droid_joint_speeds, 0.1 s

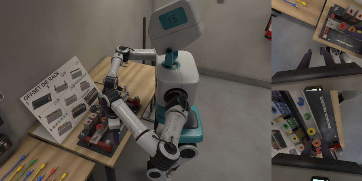R joints 96 -5 -90 83 -95 81 -131, 437 146 104, 20 16 -97, -64 77 -1, 35. L joints 127 76 -103 122 -70 104 -122, 336 335 192, 0 0 -100, 18 -98 0, 47. Torso joints 313. Base. Camera 198 962 1004, 5 -77 -63, -100 -5 -1

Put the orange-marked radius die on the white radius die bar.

[-0.05, 0.02, -0.04, 0.03, -0.04, -0.05, 0.02, 1.00, 0.00, 0.00, 0.00, 0.00, 0.00, 0.00, 0.00, 0.63, 0.000, 0.000, 0.000, 0.00]
